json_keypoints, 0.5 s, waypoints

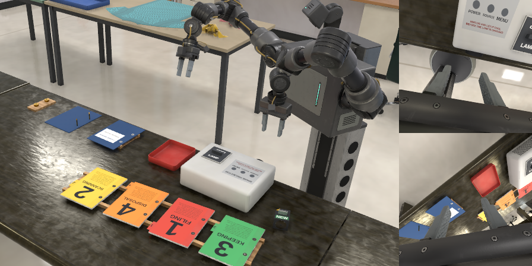R 433 -454 275, 37 31 -88, -14 95 27, 59. L 339 73 232, 0 0 -100, 43 -90 0, 55. Base. Camera 1387 1221 1085, -46 -73 -50, -86 51 5
{"right": {"points": [388.7, -490.9, 380.0, 438.5, -491.7, 263.9, 427.2, -416.9, 285.2]}, "left": {"points": [339.5, 73.4, 351.8, 355.4, 39.4, 231.9, 323.1, 106.7, 231.8]}, "base": [0.0, 0.0, 0.000]}

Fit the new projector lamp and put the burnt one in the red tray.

{"right": {"points": [374.4, -460.3, 335.7, 465.3, -424.2, 258.9, 433.0, -369.8, 273.6]}, "left": {"points": [373.1, 147.5, 317.4, 401.3, 131.0, 197.4, 344.9, 163.3, 197.4]}, "base": [0.1, 0.0, 0.001]}
